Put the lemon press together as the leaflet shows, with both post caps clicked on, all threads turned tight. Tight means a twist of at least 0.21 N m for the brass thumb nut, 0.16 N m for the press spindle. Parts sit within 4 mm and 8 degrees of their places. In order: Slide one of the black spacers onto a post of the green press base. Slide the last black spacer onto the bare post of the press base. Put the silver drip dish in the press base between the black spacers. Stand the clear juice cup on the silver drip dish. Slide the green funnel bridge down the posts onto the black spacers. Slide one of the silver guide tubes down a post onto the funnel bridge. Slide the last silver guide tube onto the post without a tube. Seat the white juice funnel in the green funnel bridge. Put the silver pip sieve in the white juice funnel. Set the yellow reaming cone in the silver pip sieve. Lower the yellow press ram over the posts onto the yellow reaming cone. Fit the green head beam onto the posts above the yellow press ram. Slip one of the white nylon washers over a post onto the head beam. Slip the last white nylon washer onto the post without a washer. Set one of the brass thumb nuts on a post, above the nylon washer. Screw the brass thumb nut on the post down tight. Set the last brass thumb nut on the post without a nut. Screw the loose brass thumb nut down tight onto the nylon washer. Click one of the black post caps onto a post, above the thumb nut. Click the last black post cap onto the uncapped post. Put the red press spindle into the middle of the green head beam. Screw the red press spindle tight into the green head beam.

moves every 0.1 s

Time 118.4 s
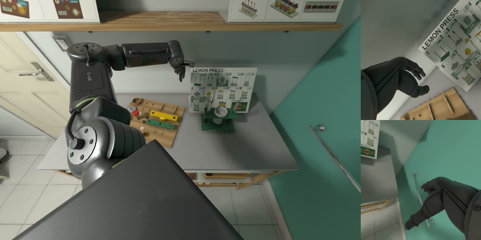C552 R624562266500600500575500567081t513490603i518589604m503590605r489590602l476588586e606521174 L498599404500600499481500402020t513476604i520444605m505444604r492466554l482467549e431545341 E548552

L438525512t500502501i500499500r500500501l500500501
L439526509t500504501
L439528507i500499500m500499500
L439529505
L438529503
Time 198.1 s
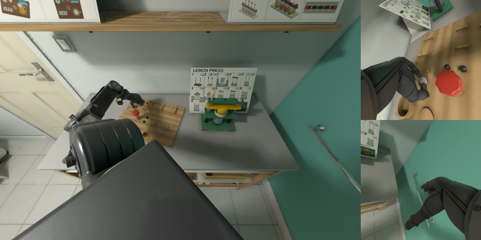C552 R625562266500600500575500567081t513490603i518589604m503590605r489590602l476588586e606520174 L431643394500600501412500453009t514477591i515447592m505463554r491465548l482465544e414588313 E548552

L534444513
L543450514e496474515
L549455514e500474518
L554461512e503475520
L557464510e505469524
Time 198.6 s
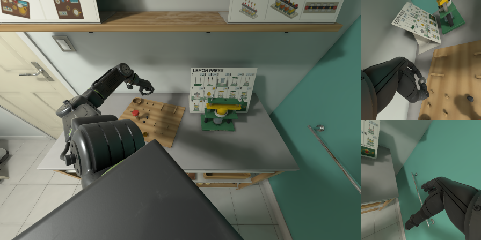C552 R625562266500600500575500567081t513490603i518589604m503590605r489590602l476588586e606520174 L451623401500600500412500453009t514477591i515447592m505463554r491465548l482465544e412577319 E548552

L559467507e505459525
L561470504e508452526
L562473500500497499500e512452526
L563475497499492498500t500498499i500502500e515457524
L562477494499488497500t500501501i499499502m500501508r500501507l501502506
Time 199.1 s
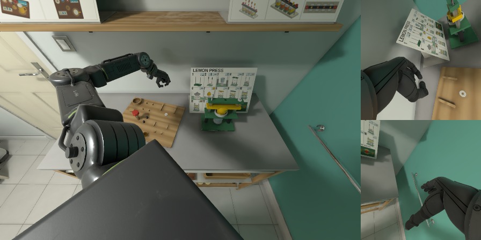C552 R625562266500600500575500567081t513490603i518589604m503590605r489590602l476588586e606520174 L478611402500600499415499448001t514472589i516453590m505463555r491465548l482465544e416558330 E548552

L544484494499490497500t500498501i500502502
L523491495t500496501i500503502r500501506
Lt500495500
Lt500495500i500504500
Lt500496500
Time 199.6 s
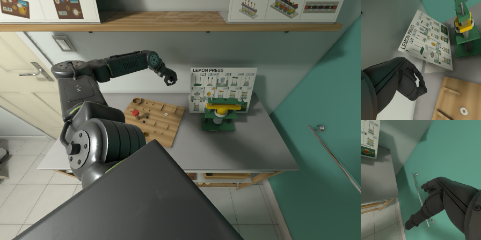C552 R624562266500600500575500567081t513490603i518589604m503590605r489590602l476588586e606520174 L487608401502600499418501442000t514468590i516456592m505464562r492466555l482467550e419553333 E548552

Lt500496500
L500499498t500496500
L496499492500497500500t501499499i501503498
L488500484500492500500t501498498i501504497m500500498r500500498l500500498
L482508479500486500500m500500497e479512480
